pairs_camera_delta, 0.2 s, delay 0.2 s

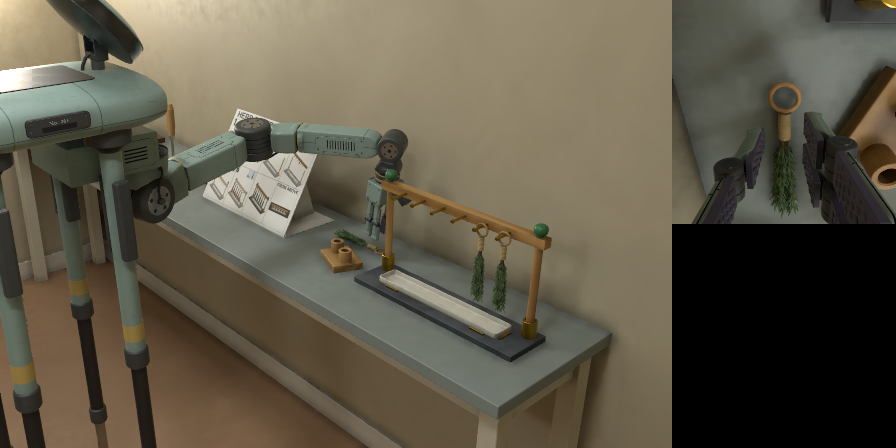R 112 13 2039, -12 85 51, -75 26 -61, 30. Base. Camera 892, 1 -92 -40

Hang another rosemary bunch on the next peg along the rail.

position x=-12 y=+35 z=+29
